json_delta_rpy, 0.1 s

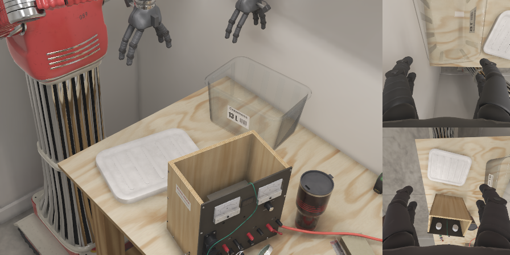R 471 33 1399, 0 0 -100, 0 100 0, 126, tips 18 -74 147, 18 74 147, -18 74 147, -18 -74 147. L 439 513 1269, 0 0 -100, 0 -100 0, 126, tips 18 74 147, 18 -74 147, -18 -74 147, -18 74 147. Camera 1563 -811 2309, -54 52 -66, 67 75 4

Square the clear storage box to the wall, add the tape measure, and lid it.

{"left": {"position": {"x": 3.1, "y": -2.7, "z": -3.0}, "thumb": {"thumb_x": 0.0, "thumb_y": -4.0, "thumb_z": 0.0}, "index": {"index_x": 0.0, "index_y": 4.0, "index_z": 0.0}, "middle": {"middle_x": 0.0, "middle_y": 4.0, "middle_z": 0.0}, "ring": {"ring_x": 0.0, "ring_y": -4.0, "ring_z": 0.0}}}
